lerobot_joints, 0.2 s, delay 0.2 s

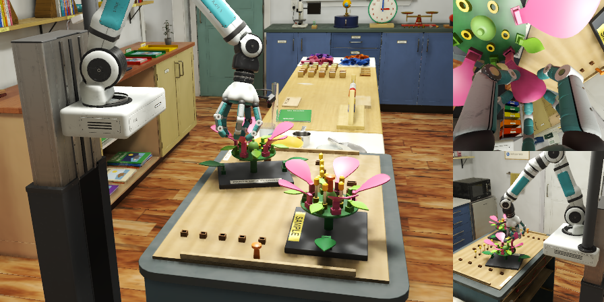R joints -13 15 125 -20 52 136, 442 22 177, -11 -30 -95, -30 -90 32, 58, tips 0 -37 146, 36 -12 146, 22 30 146, -22 30 146, -36 -12 146. Torso joints 786. Base. Camera 770 -1396 634, -23 92 -33, 97 23 -3
{"j1.pos": -13.4, "j2.pos": 15.5, "j3.pos": 125.0, "j4.pos": -20.1, "j5.pos": 51.7, "j6.pos": 136.1, "grip.pos": 37, "thumb_x.pos": 0.0, "thumb_y.pos": -36.8, "thumb_z.pos": 146.1, "index_x.pos": 36.2, "index_y.pos": -12.1, "index_z.pos": 146.2, "middle_x.pos": 22.3, "middle_y.pos": 30.1, "middle_z.pos": 146.0, "ring_x.pos": -21.8, "ring_y.pos": 30.0, "ring_z.pos": 146.3, "little_x.pos": -36.4, "little_y.pos": -12.1, "little_z.pos": 146.1, "t1.pos": 785.8, "forward.pos": 0.0, "left.pos": 0.0, "turn_left.pos": 0.0}

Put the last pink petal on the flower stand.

{"j1.pos": -13.4, "j2.pos": 16.1, "j3.pos": 125.1, "j4.pos": -20.3, "j5.pos": 51.0, "j6.pos": 136.5, "grip.pos": 36, "thumb_x.pos": 0.0, "thumb_y.pos": -37.1, "thumb_z.pos": 146.3, "index_x.pos": 34.9, "index_y.pos": -11.0, "index_z.pos": 145.4, "middle_x.pos": 20.7, "middle_y.pos": 28.8, "middle_z.pos": 146.3, "ring_x.pos": -20.4, "ring_y.pos": 28.7, "ring_z.pos": 145.9, "little_x.pos": -35.3, "little_y.pos": -11.1, "little_z.pos": 145.4, "t1.pos": 785.8, "forward.pos": -0.1, "left.pos": -0.2, "turn_left.pos": 0.0}
